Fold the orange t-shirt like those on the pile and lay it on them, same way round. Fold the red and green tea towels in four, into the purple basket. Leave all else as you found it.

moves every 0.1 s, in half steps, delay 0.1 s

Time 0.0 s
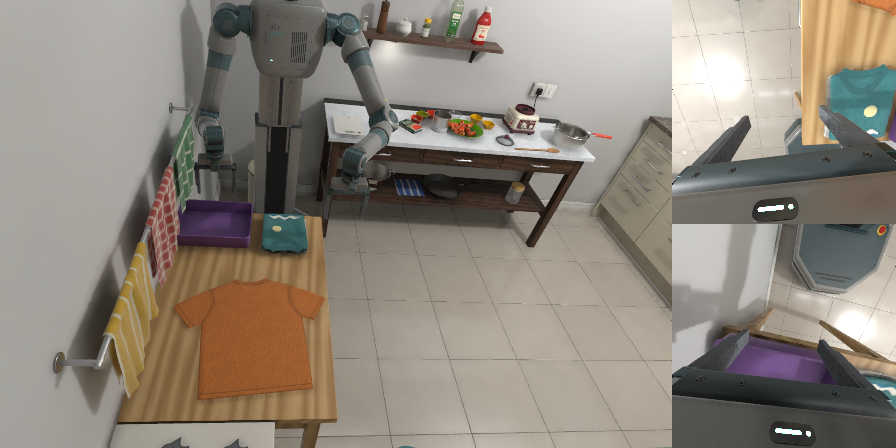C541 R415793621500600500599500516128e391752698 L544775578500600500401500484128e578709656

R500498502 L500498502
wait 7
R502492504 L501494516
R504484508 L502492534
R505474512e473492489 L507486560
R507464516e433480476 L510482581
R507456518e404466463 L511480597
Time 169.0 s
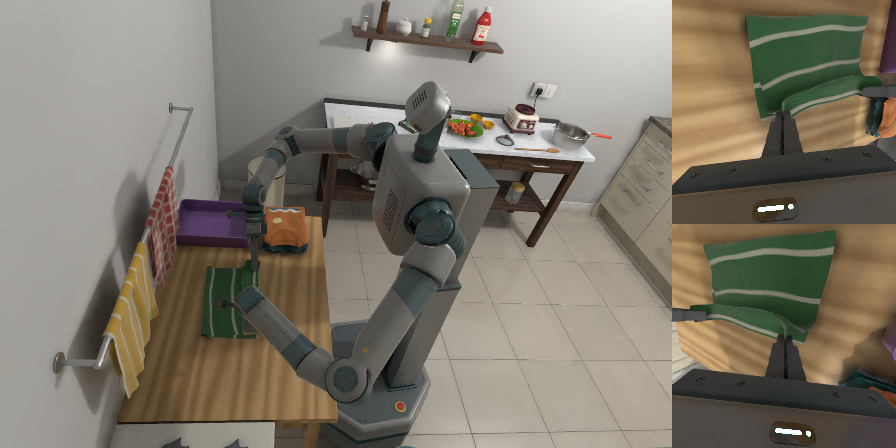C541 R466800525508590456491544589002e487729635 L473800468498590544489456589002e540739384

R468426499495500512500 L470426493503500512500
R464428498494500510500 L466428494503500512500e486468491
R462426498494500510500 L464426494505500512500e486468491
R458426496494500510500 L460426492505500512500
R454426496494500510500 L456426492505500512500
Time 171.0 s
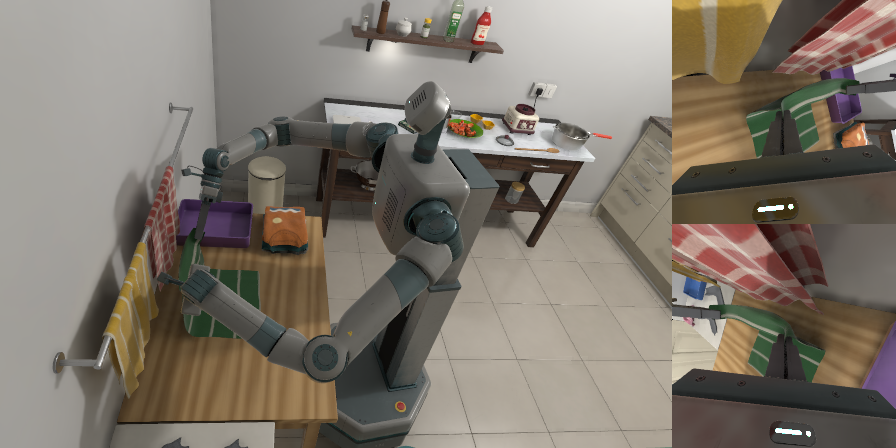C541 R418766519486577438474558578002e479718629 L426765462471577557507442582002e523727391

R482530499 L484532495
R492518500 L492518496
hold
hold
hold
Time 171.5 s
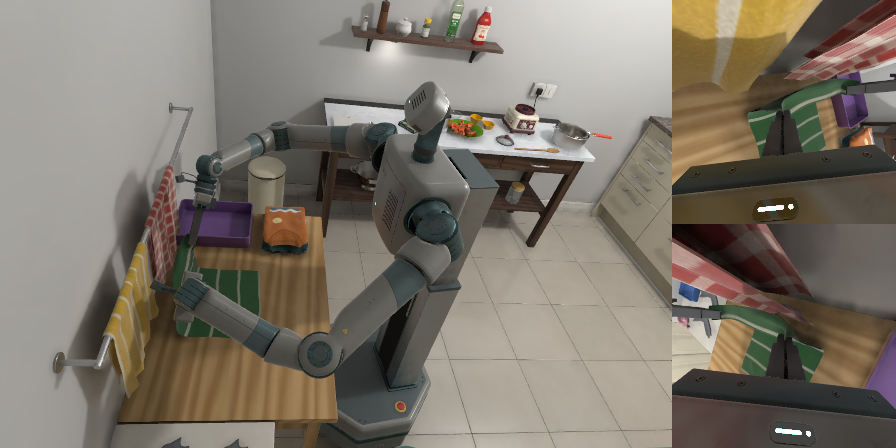C541 R414772519486577438474557577002e478721626 L421772461471577557507443582002e521729395

L502498498500498500500
hold
R502500502 L504500498
R506502502502500498500 L506502498498500498500
R510504502502500496500 L510506498498500494500
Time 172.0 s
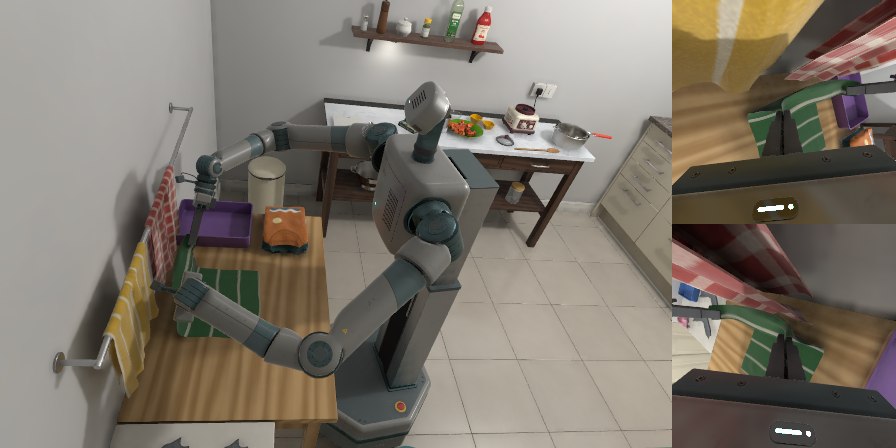C541 R414772519486577438474557578002e478721626 L421772461470577556506443582002e521729395

R512508501504502492500 L512508497498500492500
R516514501506502490500 L514514499497498488500
R522518503507502488500 L518518499497498486500e490492508
R526522503507502488500 L524522499497498484500
R530526505507502488500 L528526501497498486500
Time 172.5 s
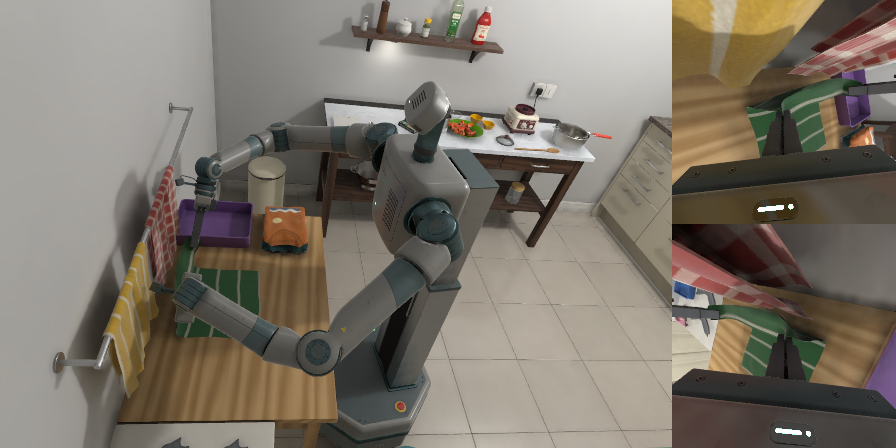C541 R416775519490579440477557579002e478721625 L423775462475580555502443582002e520729396

R534532506507502488500 L532530503497500486500
R538534506507502488500 L538534502495500488500
R540536506508502490500 L540534502495500488500
R542536506508502490500 L542536502495498488500
R542536508508500490500 L542536502495498488500
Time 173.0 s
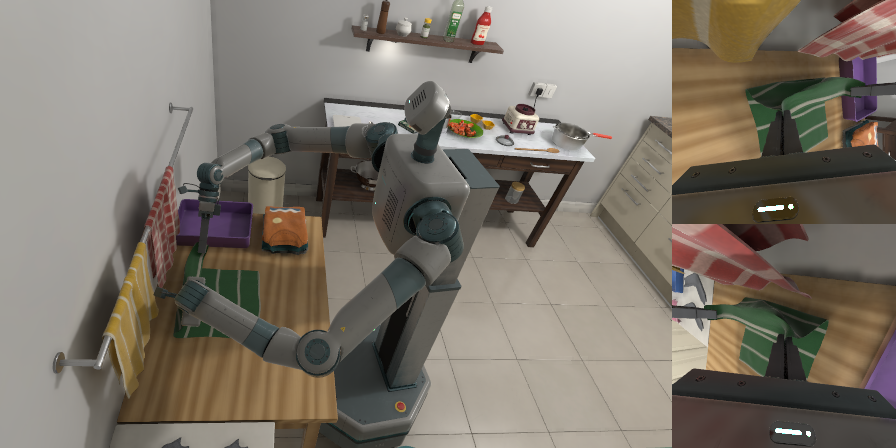C541 R423782520497583444483555582002e478723624 L429782462483583553496445584002e521730396

R542534508508500492500 L542536502493500488500
R542534506508502492500 L542534502494500490500
R542534506510502494500 L542534502494500490500
R542534508510502494500 L542534502494500492500
R542532508510502494500 L542532502494500492500
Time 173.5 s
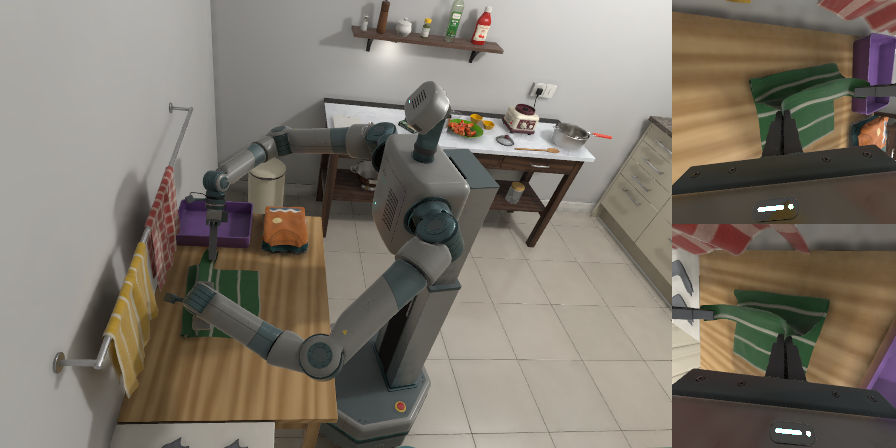C541 R431790521502586448487551585002e479726625 L438790463489586550492449586002e523733395

R542532508508502494500e502504502 L542532502494500492500
R542530508508502496500 L542530502494500492500
R542530508508500496500 L544530504494500492500
R544528508508500496500 L544530504492500494500
R546528508508500496500 L546528504492500494500e512504491
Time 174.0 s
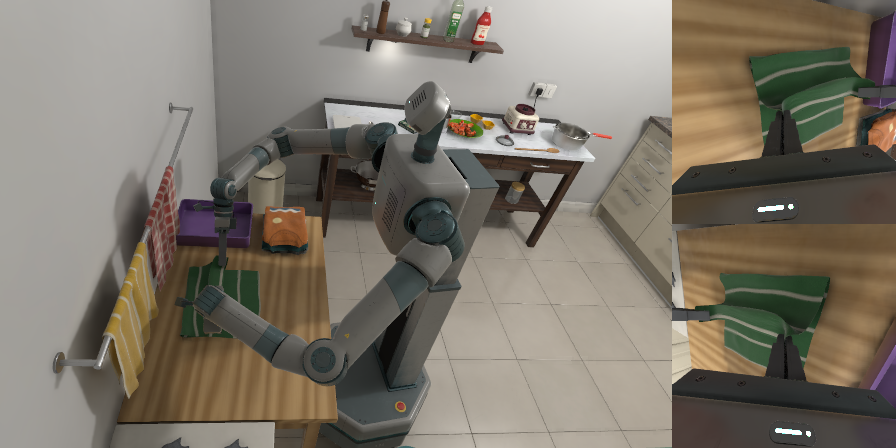C541 R439797522505588453490547588002e480727626 L446797465494588547489453587002e526736394

R546526508508500498500 L546526502
R546524508508500498500 L546524502494500496500
R548522508508500498500 L548520502496500496500
R548518508 L548518502496500496500
R548514508 L550514504
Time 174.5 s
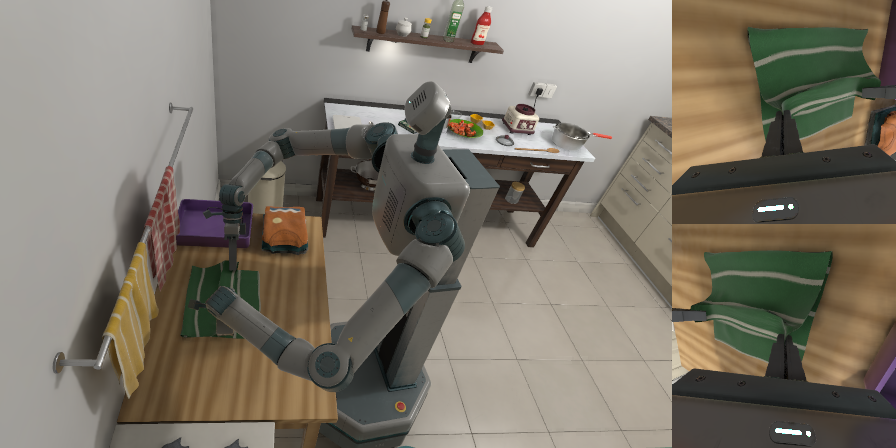C541 R448802523507590457490543590002e482729627 L455803466497590543488457589002e530738392

R548512508 L548510504
R548510510 L548508504
R544508508 L544506502
R538504506 L540504502
R530502505 L532502501
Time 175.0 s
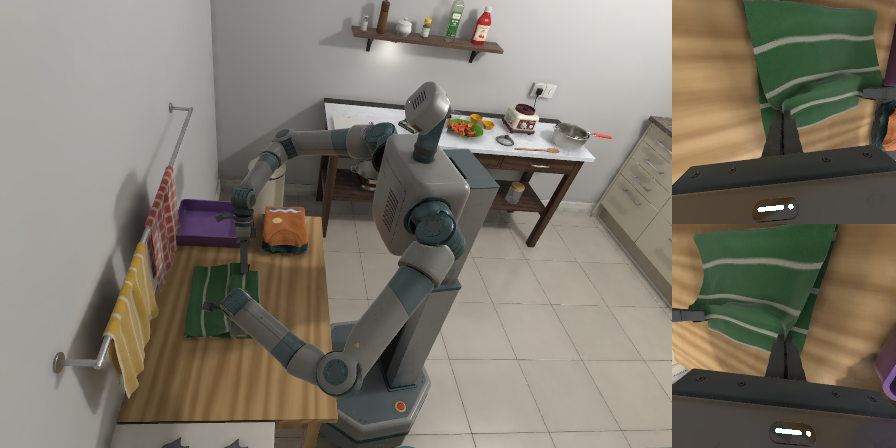C541 R458805524507591458491542590002e485731630 L464805467498591542488458590002e535740389

R526500505 L526502501
hold
L510498498
hold
hold
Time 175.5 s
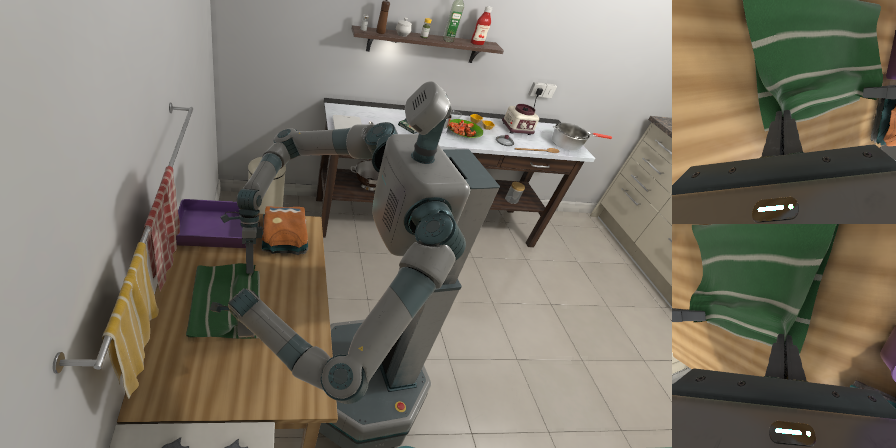C541 R462806524507591458490542590002e486732632 L469806468498590543488458590002e538741387

hold
R504498504
hold
R508500504 L506498498
R512502503 L510500500
R516502505502502498500 L516500499
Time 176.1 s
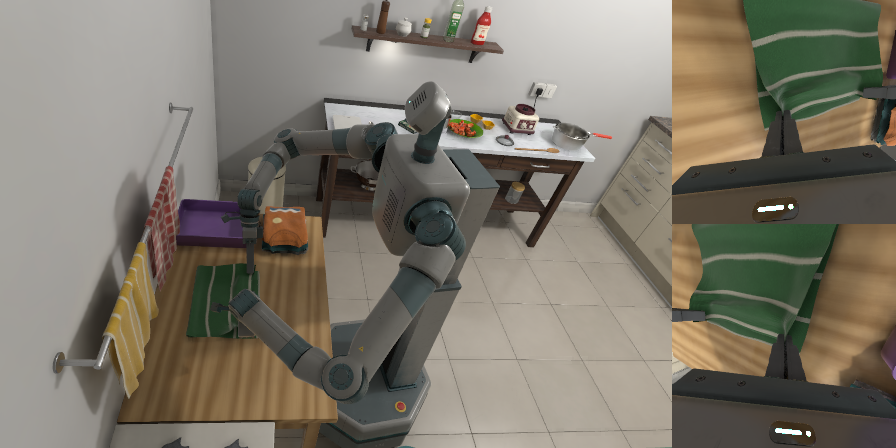C541 R463806524508591458490542590002e486732632 L469806467498590543488458590002e538741387

R520502505 L520502499498502500500
R522502507 L522502499
R524504507 L522502499
R522504507 L520502499
R520504505502502500500 L518502499
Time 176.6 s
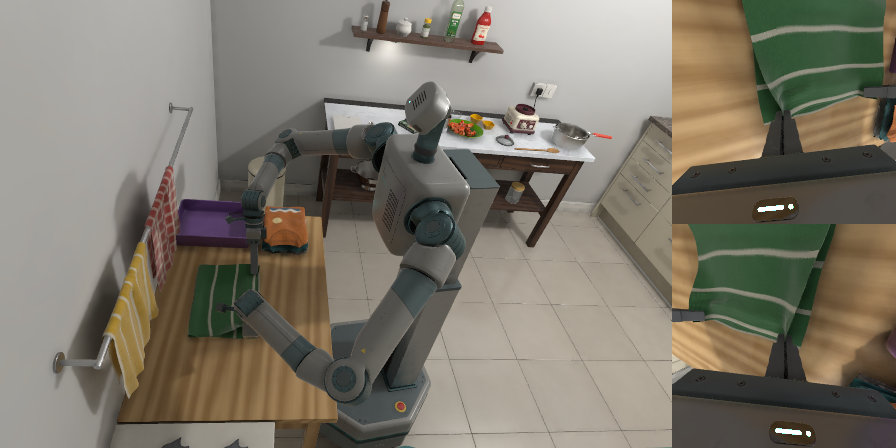C541 R467807525508591458491542590002e488732633 L473807468498591542489458590002e540741386

L514500497
R510500504
hold
hold
hold
R502498500500500500500 L502498500500500500500
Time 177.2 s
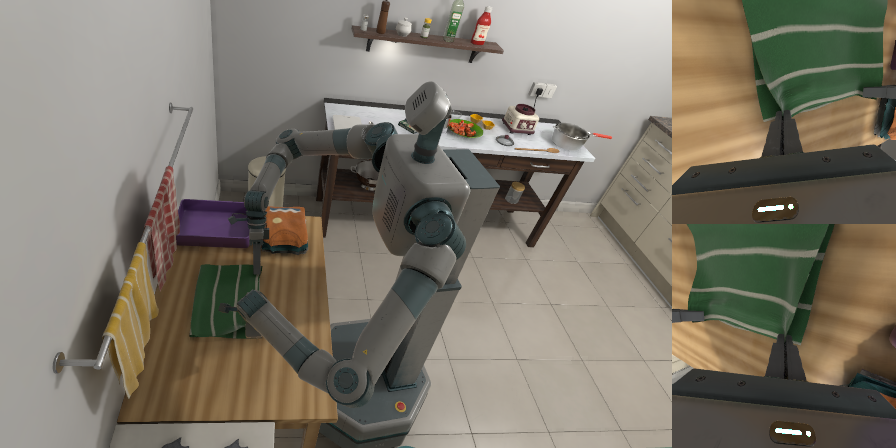C541 R469807525508591458492542590002e488733634 L475807468498591542489458590002e541741385

hold
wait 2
R502498502502500500516 L502498498498500500516
hold
R504498500500500500500
hold
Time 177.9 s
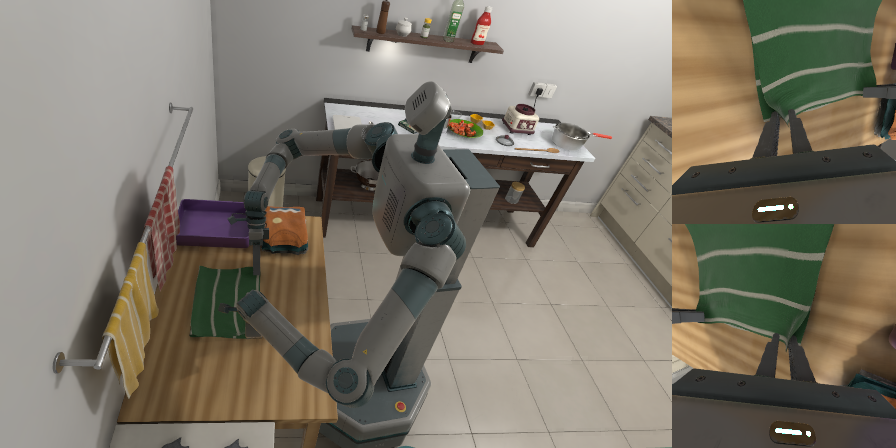C541 R468808525508591459492542590018e488733633 L475807468499591542489458590018e541741385

R504498500
R502496502502500502500 L502496500
R502496504504500502500 L504496496496500500500
R502496508508500502500 L504496490492500500500
R501496512510500502500 L505498488488500499500
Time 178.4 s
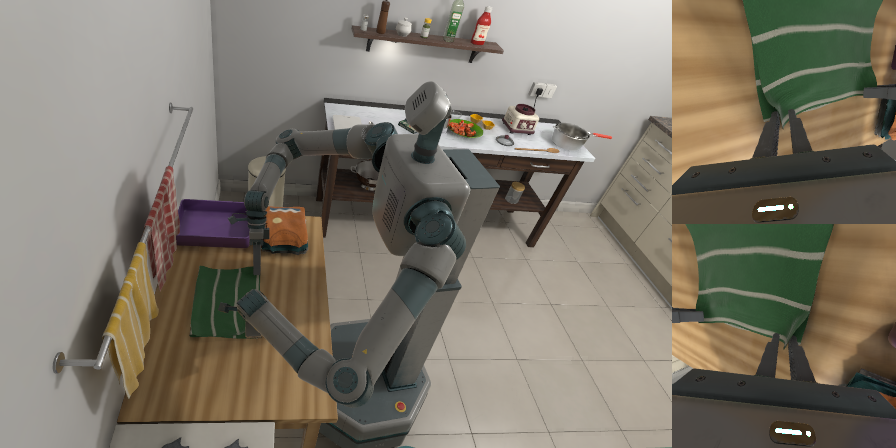C541 R469807526508591459492541591018e488733633 L475807468499591542489459590018e541741385

R499496516514500503500 L505498484486500499500
R499498522516500505500 L505498478484500501500
R499500528518500505500 L505500472482500501500
R499500532518500505500 L507500468482500501500
R500500534518500505500 L507500468482500501500
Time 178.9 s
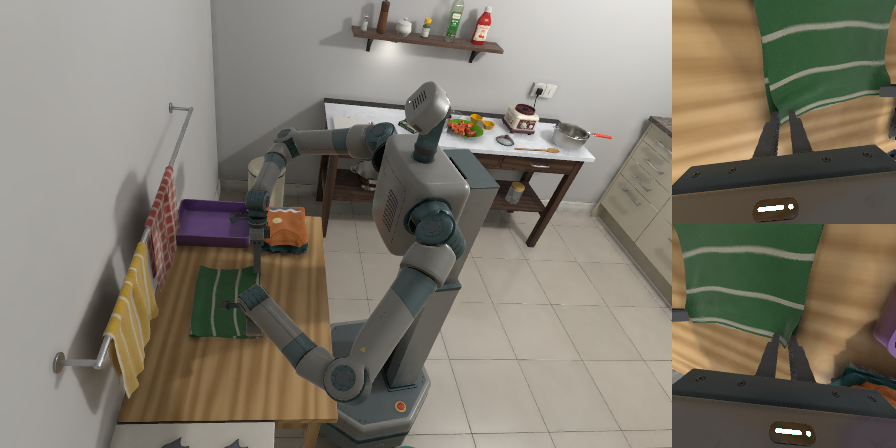C541 R468807529505595469491532594018e486731632 L475807464499595532489468594018e539739385

R498500534516500505500 L506500466480500503500
R497492532516500505500 L503492468480500501500
R495478532518500503500 L501478468482500501500
R495466526518500503500 L499466474484500499500
R493458516516500503500 L497458482484502499500
